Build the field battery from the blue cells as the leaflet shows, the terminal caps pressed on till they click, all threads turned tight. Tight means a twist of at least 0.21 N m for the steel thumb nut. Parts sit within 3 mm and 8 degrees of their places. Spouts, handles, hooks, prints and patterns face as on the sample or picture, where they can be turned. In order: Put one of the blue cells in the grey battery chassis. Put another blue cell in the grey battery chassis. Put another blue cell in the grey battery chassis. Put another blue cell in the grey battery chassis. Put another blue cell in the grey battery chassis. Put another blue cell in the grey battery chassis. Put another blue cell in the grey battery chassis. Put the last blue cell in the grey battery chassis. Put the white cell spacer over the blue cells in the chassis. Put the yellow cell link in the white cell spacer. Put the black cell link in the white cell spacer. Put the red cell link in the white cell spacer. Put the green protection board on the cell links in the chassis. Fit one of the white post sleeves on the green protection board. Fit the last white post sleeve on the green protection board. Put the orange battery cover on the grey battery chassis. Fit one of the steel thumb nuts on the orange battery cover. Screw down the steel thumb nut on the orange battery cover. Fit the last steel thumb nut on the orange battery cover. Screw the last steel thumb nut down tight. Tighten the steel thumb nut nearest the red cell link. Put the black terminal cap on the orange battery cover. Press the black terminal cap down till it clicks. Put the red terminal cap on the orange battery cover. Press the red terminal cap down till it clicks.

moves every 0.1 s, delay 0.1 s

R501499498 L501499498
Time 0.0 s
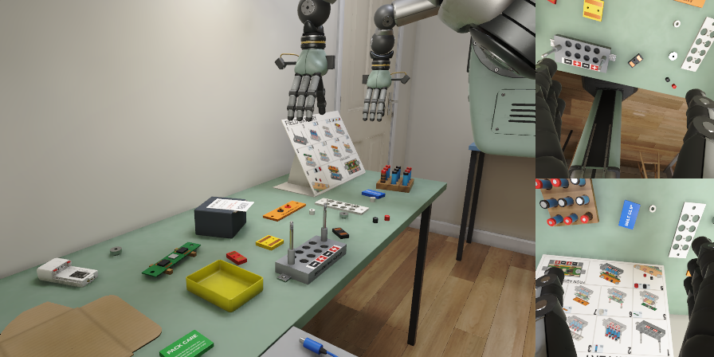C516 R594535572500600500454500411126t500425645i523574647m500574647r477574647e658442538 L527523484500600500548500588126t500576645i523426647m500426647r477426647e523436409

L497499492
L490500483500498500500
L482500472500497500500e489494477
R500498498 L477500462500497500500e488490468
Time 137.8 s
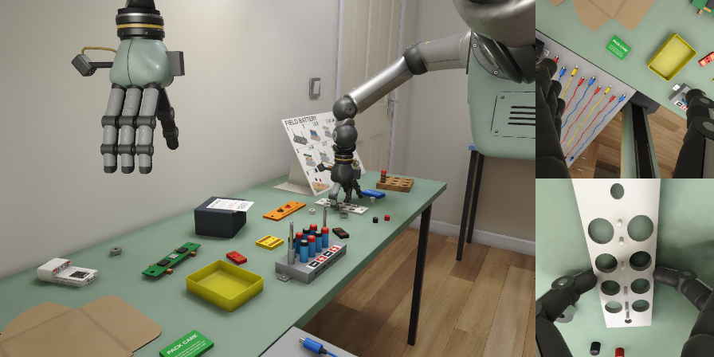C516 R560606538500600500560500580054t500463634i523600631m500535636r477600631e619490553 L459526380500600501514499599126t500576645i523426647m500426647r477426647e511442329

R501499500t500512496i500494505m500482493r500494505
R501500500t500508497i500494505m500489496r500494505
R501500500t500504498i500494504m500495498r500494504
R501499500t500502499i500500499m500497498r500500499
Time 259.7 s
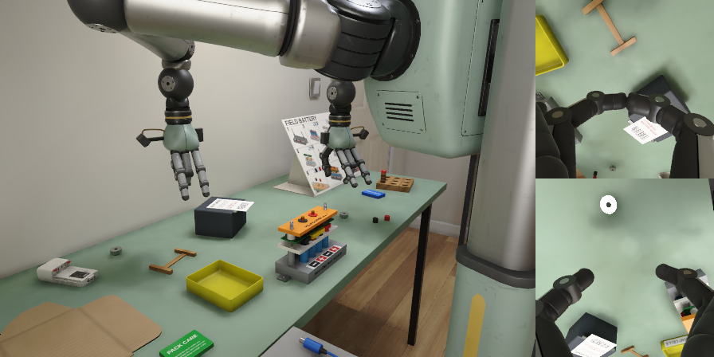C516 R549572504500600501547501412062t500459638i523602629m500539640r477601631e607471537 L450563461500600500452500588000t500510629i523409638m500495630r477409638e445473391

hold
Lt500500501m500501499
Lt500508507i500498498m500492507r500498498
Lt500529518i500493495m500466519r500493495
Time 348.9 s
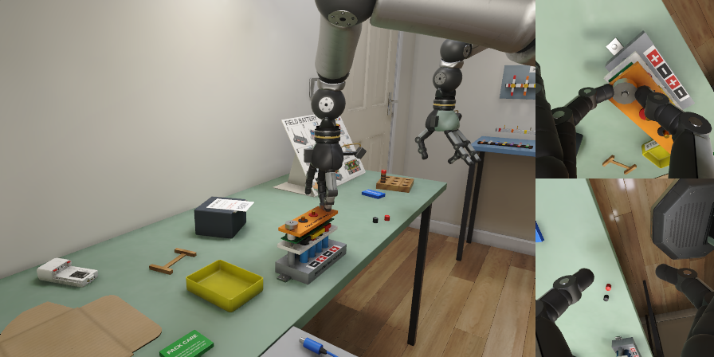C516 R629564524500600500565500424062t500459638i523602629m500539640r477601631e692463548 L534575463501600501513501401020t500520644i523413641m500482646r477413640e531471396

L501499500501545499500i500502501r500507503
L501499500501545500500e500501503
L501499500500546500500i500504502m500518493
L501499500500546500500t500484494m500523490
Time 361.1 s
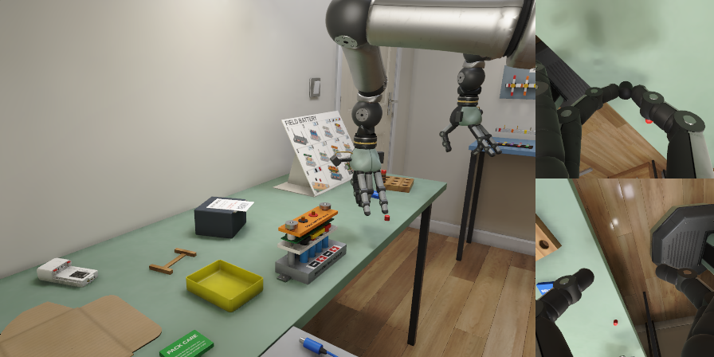C516 R659563550500600500565500424062t500459638i523602629m500539640r477601631e728468547 L564584491500600501482499598010t500515645i523415642m500488647r477412640e539476428

L467478462
L466478463
L466478463e494488459
L467479463e497488461
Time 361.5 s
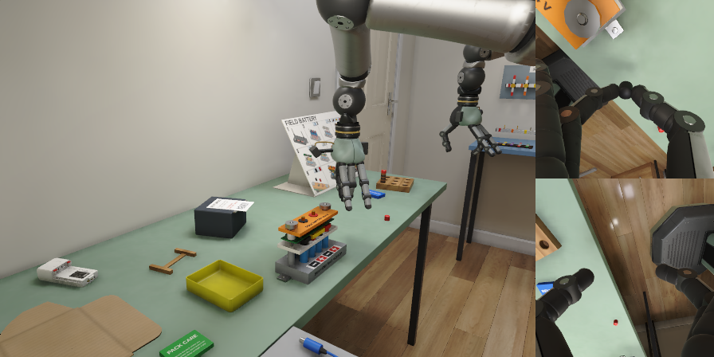C516 R659563550500600500565500424062t500459638i523602629m500539640r477601631e729468547 L548574475500600501482499598010t500515645i523417644m500488647r477413641e532470407

L467479463
L466480462
L465485462
L466495463
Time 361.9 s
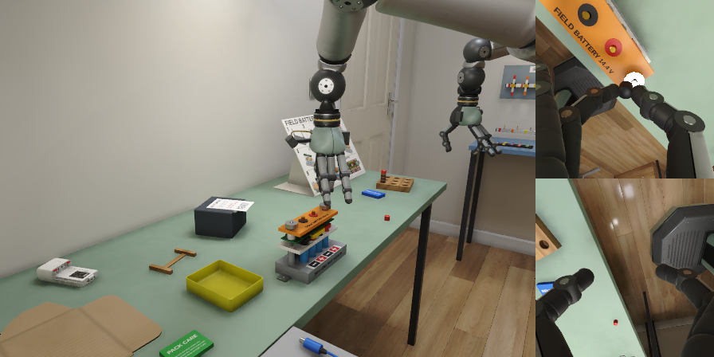C516 R659563550500600500565500424062t500459638i523602629m500539640r477601631e728468547 L533565459500600501482499598010t500515645i523417644m500488647r477413641e531467387

L473507470
L485518482
L495517493
L499508498
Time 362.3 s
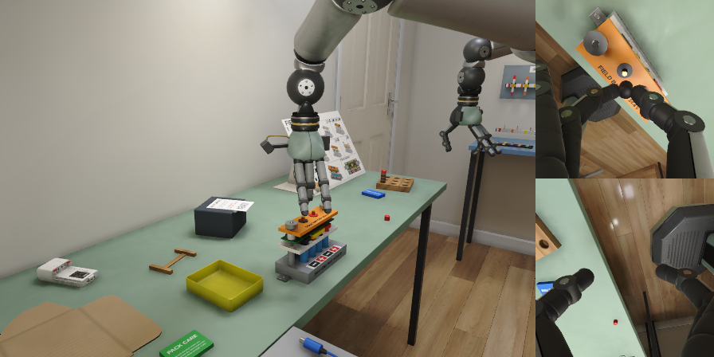C516 R659563550500600500565500424062t500459638i523602629m500539640r477601631e728468547 L519567444501600500482500598010t500515645i523417644m500488647r477413641e531470376

L501501500500500500500
hold
L501499499
L501500499
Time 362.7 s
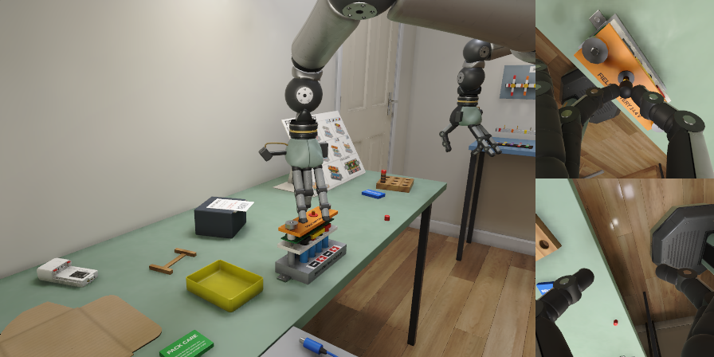C516 R659563550500600500565500424062t500459638i523602629m500539640r477601631e728468547 L519569444501600500482500598009t500515645i523417644m500488647r477413641e531471376

L501502500
L502504501
L502504501
L502503500
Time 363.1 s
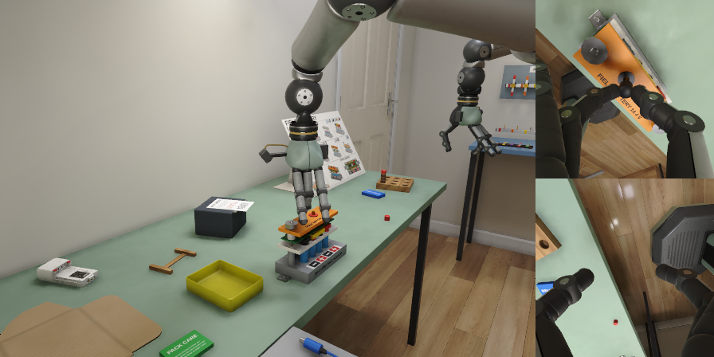C516 R659563550500600500565500424062t500459638i523602629m500539640r477601631e728468547 L519570444501600500482500598009t500515645i523417644m500488647r477413641e531472377

L501504500e500497505
L501504500e500497506
L501503499e499502504
L501504499e499503503
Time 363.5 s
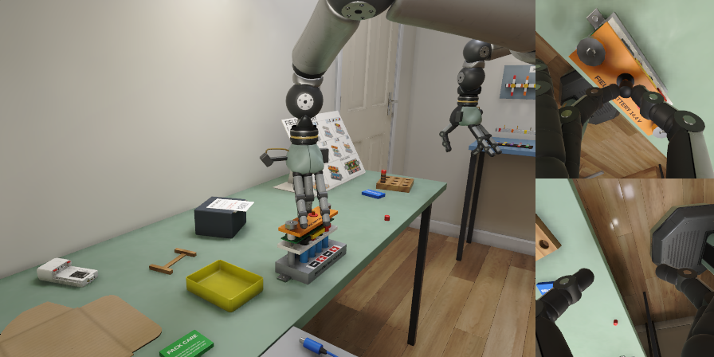C516 R659563550500600500565500424062t500459638i523602629m500539640r477601631e728468547 L519572445501600500482500598010t500515645i523417644m500488647r477413641e531471378

L500506498
L500505499
hold
hold
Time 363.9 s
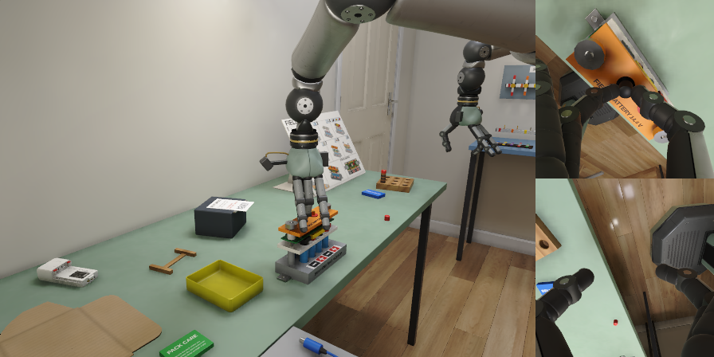C516 R659563550500600500565500424062t500459638i523602629m500539640r477601631e728468547 L519574444501600500482500598010t500515645i523417644m500488647r477413641e531472378

Lt500492497m500513495
Lt500497499i500498499m500504498
Lt500501500i500499500m500499500
hold
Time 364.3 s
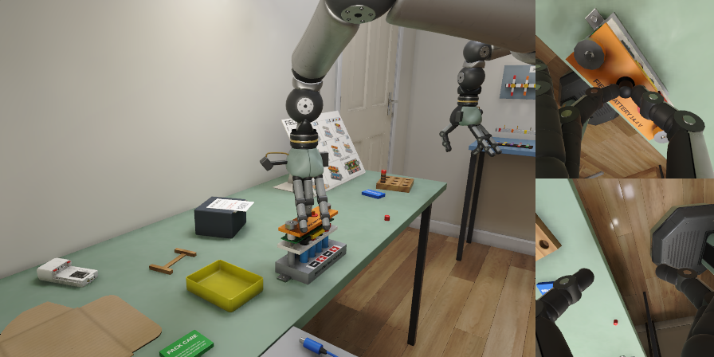C516 R659563550500600500565500424062t500459638i523602629m500539640r477601631e728468547 L519574444501600500482500598010t500515645i523417644m500487647r477413641e531472378

Lt500501500
Lt500501500m500499500
Lt500503500i500497498m500496500r500497498
Lt500504500m500495500
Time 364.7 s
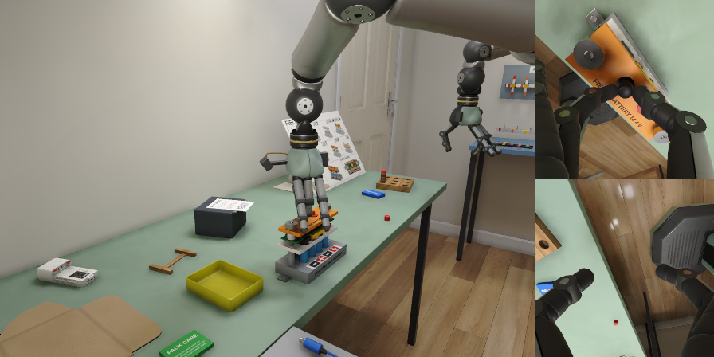C516 R659563550500600500565500424062t500459638i523602629m500539640r477601631e728468547 L519574445501600500482500598013t500517645i523416643m500486647r477413641e531472378

Lm500497500
Lt500501500i500491494r500493495
Lt500499500i500488492r500492494
L501497500i500487490r500492494
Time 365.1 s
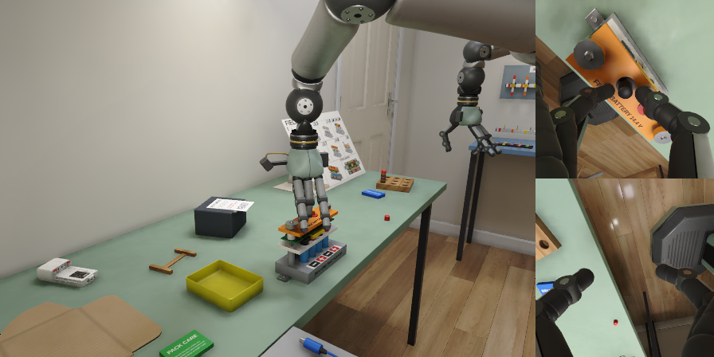C516 R659563550500600500565500424062t500459638i523602629m500539640r477601631e728468547 L519574444501600500482500598021t500520645i523414642m500482647r477410640e531472378

L500494501t500499500i500493494r500493494
L500492501i500494494r500494495
L501492500r500495496
L501495500
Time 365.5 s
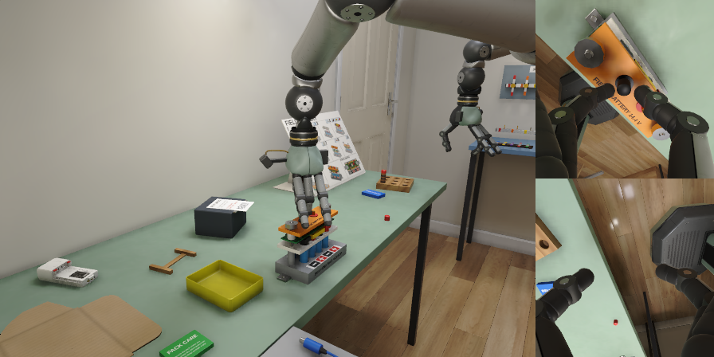C516 R659563550500600500565500424062t500459638i523602629m500539640r477601631e728468547 L519573445501600500482500598020t500519645i523404635m500482647r477401632e531472378

Li500494495
Lr500499499
hold
L501499499
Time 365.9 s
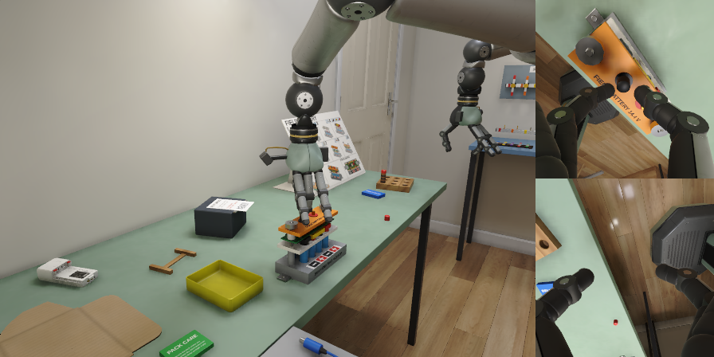C516 R659563550500600500565500424062t500459638i523602629m500539640r477601631e728468547 L519571445501600500482500598020t500519645i523400632m500482647r477399630e531471378

hold
hold
L502499499
hold
L501499500
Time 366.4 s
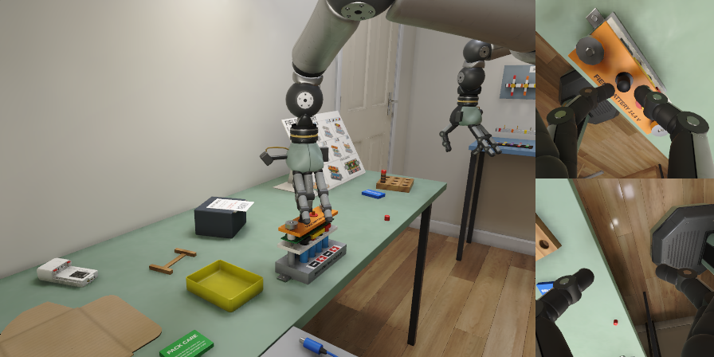C516 R659563550500600500565500424062t500459638i523602629m500539640r477601631e728468547 L519571445501600500482500598020t500519645i523398630m500482647r477399630e531471378

hold
hold
L501498499t500496500m500505500
L501496498t500495500m500506500
Lt500495500m500506499
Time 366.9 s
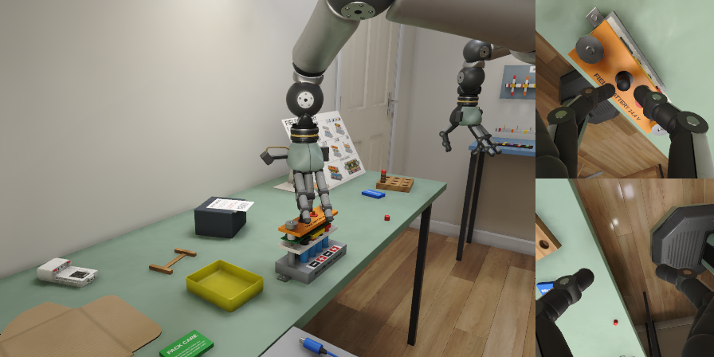C516 R659563550500600500565500424062t500459638i523602629m500539640r477601631e728468547 L520571445501600500482500598017t500518645i523398630m500484647r477399630e531471378

Lt500495500m500507499
Lt500495500m500506500
Lt500495500m500505500
Lt500495500m500505500
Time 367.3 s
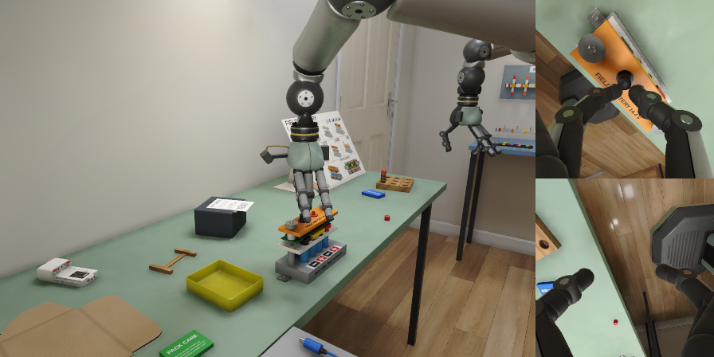C516 R659563550500600500565500424062t500459638i523602629m500539640r477601631e728468547 L520571445501600500482500598004t500512645i523398630m500491647r477399630e531471377

L501500499t500495500m500505500
L501502499t500497499m500504498r500499499
L500503499t500488495i500502501m500518491r500501501
L500503499t500484492i500507506m500523487r500506505
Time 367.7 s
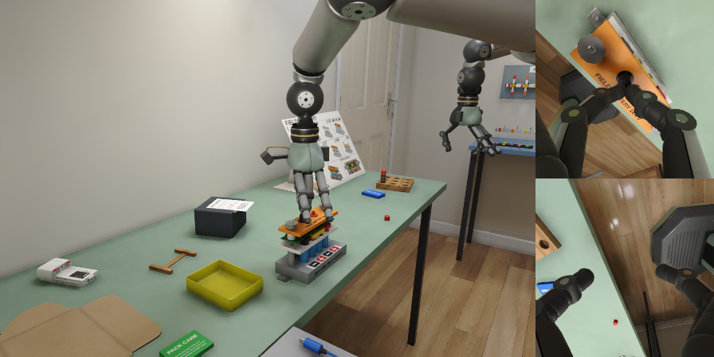C516 R659563550500600500565500424062t500459638i523602629m500539640r477601631e728468547 L520571445501600500482500598000t500509645i523398630m500494647r477399631e531471377

L501504500t500491496m500513494r500509507
L501505500t500498499i500506505m500504499
L500506500i500506505r500506504
Li500503502m500503499
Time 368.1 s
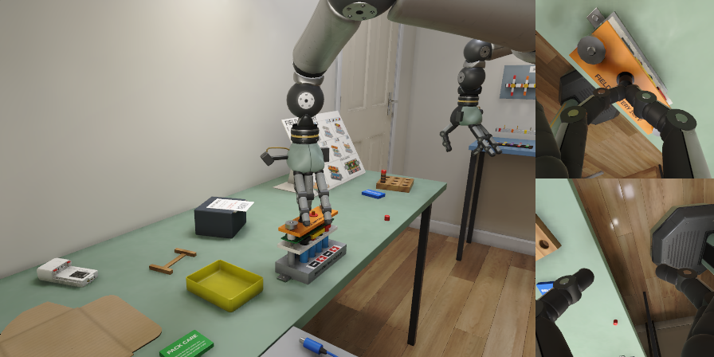C516 R659563550500600500565500424062t500459638i523602629m500539640r477601631e728468547 L520572445500600500482500598000t500509645i523405635m500495645r477407637e531472378

Lt500493496i500500499m500510496
Lt500482490m500526485r500502501
Lt500473483i500498498m500538473r500504502
Lt500473483i500499499m500539472r500506503
L501506499t500474484i500499500m500537474r500507504
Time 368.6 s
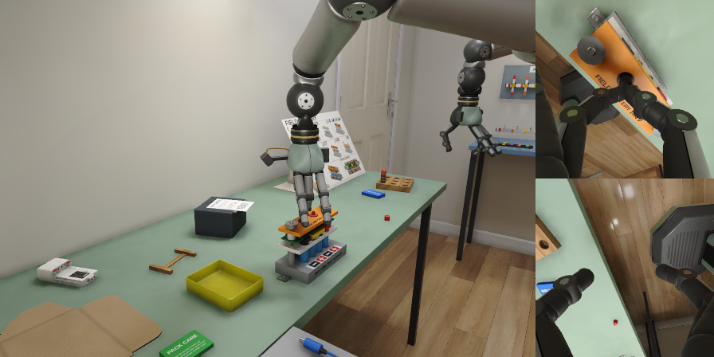C516 R659563550500600500565500424062t500459638i523602629m500539640r477601631e728468547 L520572445500600500482500598000t500508644i523410639m500496644r477411639e531472378

L501508499t500475485i500499499m500535476r500507504
L501509499t500479488m500531481
L500510499t500482491m500526486r500501501
Lt500486494i500501500m500520491r500497499
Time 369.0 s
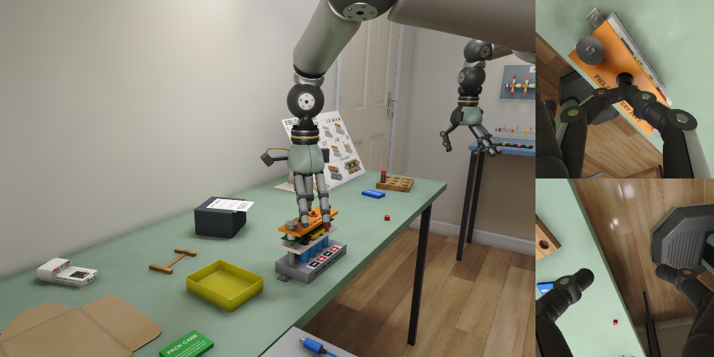C516 R659563550500600500565500424062t500459638i523602629m500539640r477601631e728468547 L520572445500600500482500598000t500507644i523411640m500497644r477418643e531472378

Lr500495497
Lm500521490r500495497
Lt500484492i500501500m500522489
hold
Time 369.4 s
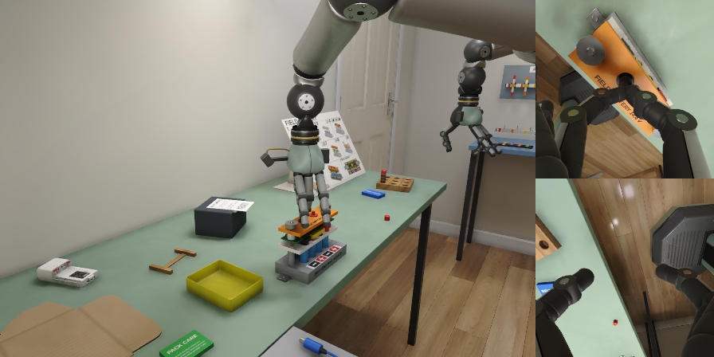C516 R660563550500600500565500424062t500459638i523602629m500539640r477601631e728468547 L520572445500600500482500598000t500508644i523412640m500497644r477415642e531472378

L500506500t500491495i500497498m500514494r500495497
L500502501t500503499i500489493m500497500r500489492
L500498500t500512500i500486490m500486502r500487491
L501495500t500512501i500488491m500485502r500488491
hold
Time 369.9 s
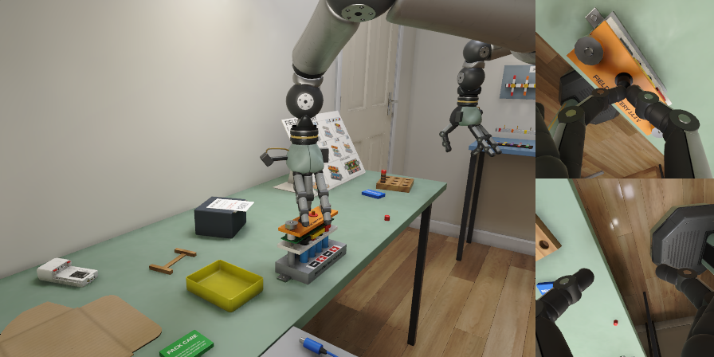C516 R659564550500600500565500424062t500459638i523602629m500539640r477601631e728468547 L519572445501600500482500598000t500511644i523404635m500493644r477405635e531472378

hold
L501499498
L500501499
L500504500
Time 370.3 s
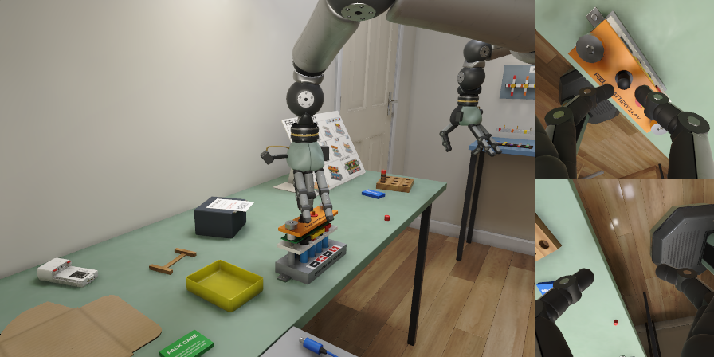C516 R659563550500600500565500424062t500459638i523602629m500539640r477601631e728468547 L520571445501600500482500598021t500520645i523397629m500481646r477398630e531472377

L501506500
L501505499
L501505499
L501504499
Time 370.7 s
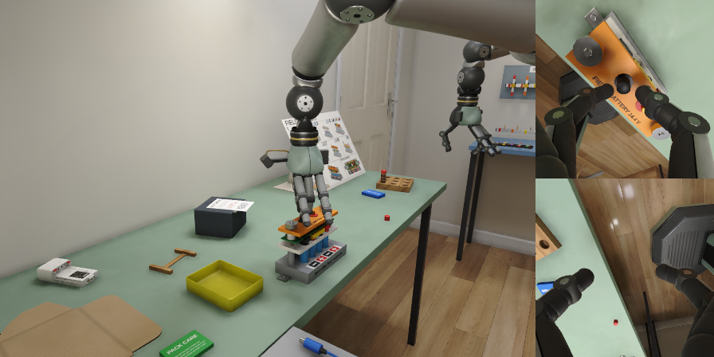C516 R659563550500600500565500424062t500459638i523602629m500539640r477601631e728468547 L519573445501600500482500598022t500520645i523397629m500481646r477398630e531472378

L501502499
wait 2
Lt500498500m500501500
Lt500494500m500505500
hold
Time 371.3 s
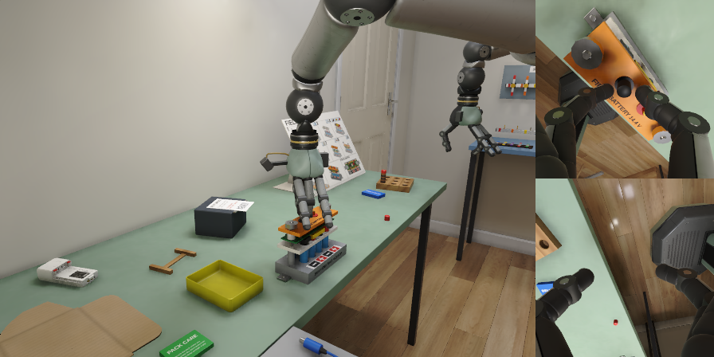C516 R659563550500600500565500424062t500459638i523602629m500539640r477601631e728468547 L519575445501600500482500598022t500520645i523397629m500481646r477398630e530473378

Lt500494500m500505500
Lt500494500m500505500
Lt500498499m500502499
Lt500496498i500503503m500507497r500502501
Li500506505r500504504
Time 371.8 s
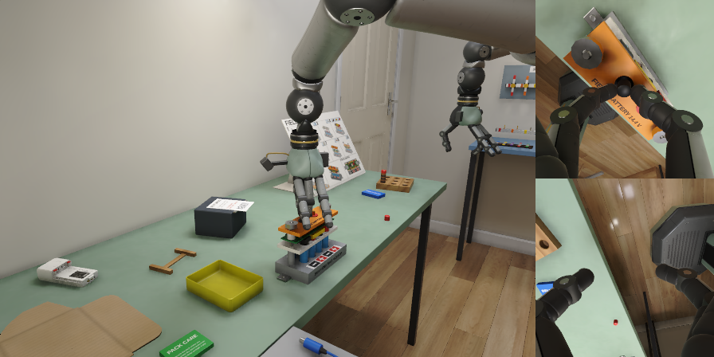C516 R659563550500600500565500424062t500459638i523602629m500539640r477601631e728468547 L519574445501600500482500598012t500515646i523397629m500485647r477398630e530473378

Lt500495498m500508497r500506505
Li500506505r500506505
L501498500i500506505m500507498r500506505
L501497500i500506504r500505504
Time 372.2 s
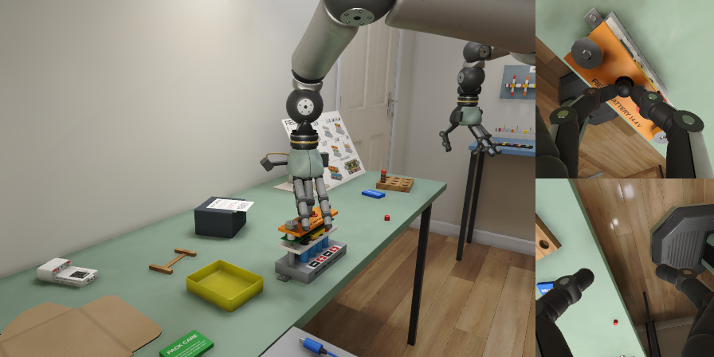C516 R659563550500600500565500424062t500459638i523602629m500539640r477601631e728468547 L519575445501600500482500598011t500515645i523403634m500486646r477403634e530473378

Li500502502
L500497499r500501500
Li500502501m500508497
Li500502501
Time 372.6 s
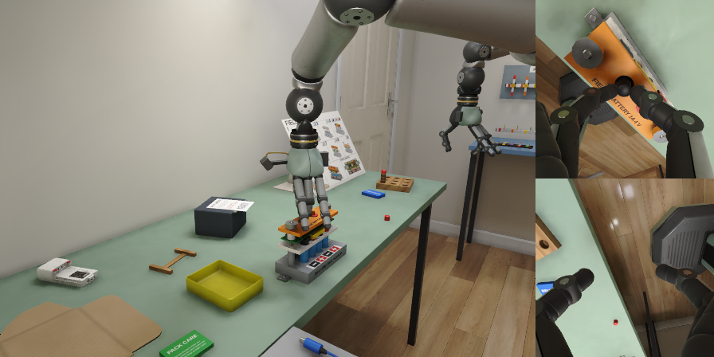C516 R659563550500600500565500424062t500459638i523602629m500539640r477601631e728468547 L519574445501600500482500598012t500515645i523407637m500485647r477408638e530473378

hold
Lt500496499i500501500m500506498r500496497
L501499500t500499500i500499500m500502500r500498499
Lt500501500m500499500r500499499
hold
L501499499t500501500m500499500
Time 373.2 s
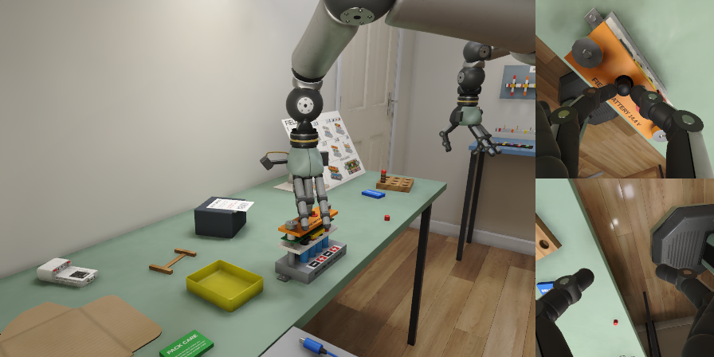C516 R659563550500600500565500424062t500459638i523602629m500539640r477601631e728468547 L519574445501600500482500598013t500515645i523408638m500484647r477411640e530473378

Lt500502500r500502501
Lt500504500i500499499m500497500r500502502
Lt500507500i500496497m500494500r500498499
Li500492494m500495500r500490493
hold
